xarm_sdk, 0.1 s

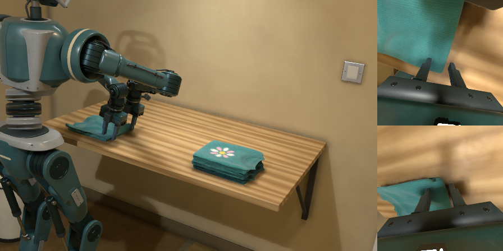R 438 -96 830, 1 21 -98, 0 -98 -21, 43. L 305 -102 829, 0 23 -97, 2 -97 -23, 43. Base. Camera -1075 -1221 1544, 83 44 -35, 49 -87 7
right.set_servo_cartesian([437.7, -96.1, 829.9, -167.6, -0.3, -0.2])
right.set_gripper_position(334)
left.set_servo_cartesian([305.4, -101.6, 828.7, -166.9, -0.5, 0.8])
left.set_gripper_position(332)
base.move(0.0, 0.0, 0.0)

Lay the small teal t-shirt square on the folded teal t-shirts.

right.set_servo_cartesian([437.4, -95.5, 826.6, -167.6, -0.3, -0.2])
left.set_servo_cartesian([305.6, -100.7, 826.4, -166.9, -0.4, 0.8])
